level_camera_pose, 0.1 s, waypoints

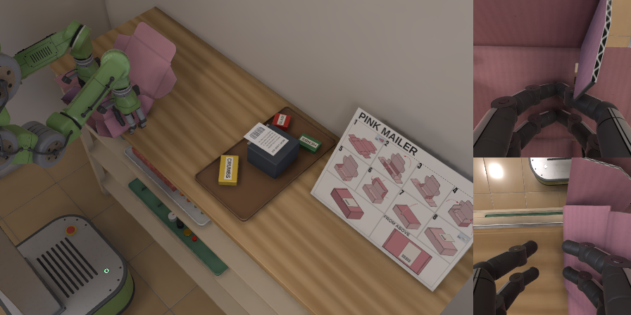R -340 1209 1051, 0 100 1, -68 -1 73, 28, tips 18 -24 147, 18 19 146, -18 20 146, -18 -25 147. L -484 1232 1204, 0 100 1, -70 -1 72, 0, tips 19 9 147, 18 -2 143, -18 -1 144, -18 10 147. Base. Camera 2110, 0 80 60, 100 0 0
R415802513500600501432499573028t500500500i500500500m500500500r500500500 L379808551500600501430499572000t500500500i500500500m500500500r500500500 B500500500

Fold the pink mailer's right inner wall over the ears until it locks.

R415803513500600500432500573037t500501500i500510502m500508501r500501500 L379810550500600500430500571000t500489496i500505498m500507497r500485493
